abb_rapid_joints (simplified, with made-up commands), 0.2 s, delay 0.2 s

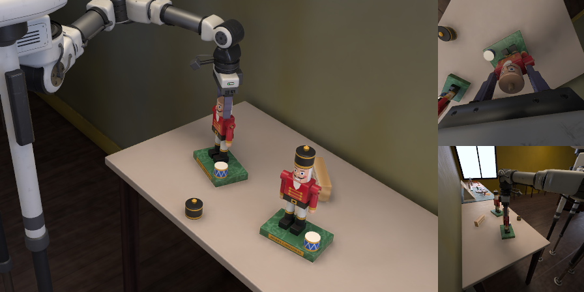R joints -32 98 88 106 83 90 133, 695 -176 199, 1 0 -100, 45 89 0, 64. Torso joints 670. Base. Camera -306 -1286 1080, 55 62 -56, 77 -64 6
MoveAbsJ [-32.2,97.5,88.0,106.0,82.6,89.8,132.9], v10, fine, tool0;
g_MoveTo 64.4;
Set_torso [669.9];
Set_base [0.0,0.0,0.0];

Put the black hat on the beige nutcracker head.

MoveAbsJ [-32.6,98.6,86.6,106.5,81.2,90.8,132.5], v80, fine, tool0;
Set_base [-0.1,0.0,0.0];
